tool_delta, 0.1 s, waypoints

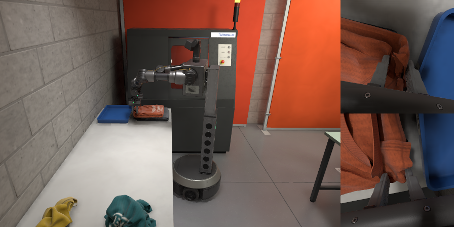R -336 857 2276, -1 100 0, -100 -1 0, 30. L -336 856 2065, 0 100 0, -100 0 0, 30. Base. Camera 934, 0 39 92, 100 -1 0

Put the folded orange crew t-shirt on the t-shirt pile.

R500513493493501500500 L501513494493500500500 B500500500
